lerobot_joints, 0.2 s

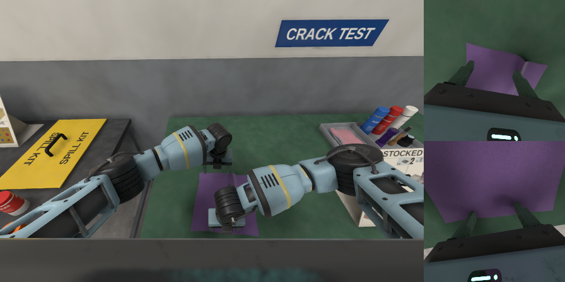R joints 77 18 -113 112 -121 72 102, 271 -45 14, 1 0 -100, 2 -100 0, 84. L joints 68 1 -75 63 57 -89 -123, 478 -19 63, 0 1 -100, -2 -100 -1, 85. Torso joints 517. Base. Head 0 46. Camera 93 0 643, 70 0 -72, 0 -100 0
{"right_j1.pos": 76.9, "right_j2.pos": 18.3, "right_j3.pos": -113.2, "right_j4.pos": 111.6, "right_j5.pos": -121.5, "right_j6.pos": 71.8, "right_j7.pos": 101.7, "right_grip.pos": 76, "left_j1.pos": 67.8, "left_j2.pos": 0.7, "left_j3.pos": -75.4, "left_j4.pos": 62.6, "left_j5.pos": 57.0, "left_j6.pos": -88.5, "left_j7.pos": -122.6, "left_grip.pos": 78, "t1.pos": 516.9, "forward.pos": 0.0, "left.pos": 0.0, "turn_left.pos": 0.0, "pan.pos": 0.1, "tilt.pos": 45.8}

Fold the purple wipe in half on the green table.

{"right_j1.pos": 76.6, "right_j2.pos": 18.4, "right_j3.pos": -113.4, "right_j4.pos": 111.6, "right_j5.pos": -121.4, "right_j6.pos": 71.6, "right_j7.pos": 101.8, "right_grip.pos": 76, "left_j1.pos": 68.1, "left_j2.pos": -3.3, "left_j3.pos": -75.7, "left_j4.pos": 58.4, "left_j5.pos": 56.5, "left_j6.pos": -87.8, "left_j7.pos": -123.0, "left_grip.pos": 78, "t1.pos": 516.6, "forward.pos": 0.0, "left.pos": 0.0, "turn_left.pos": 0.0, "pan.pos": 0.0, "tilt.pos": 45.8}
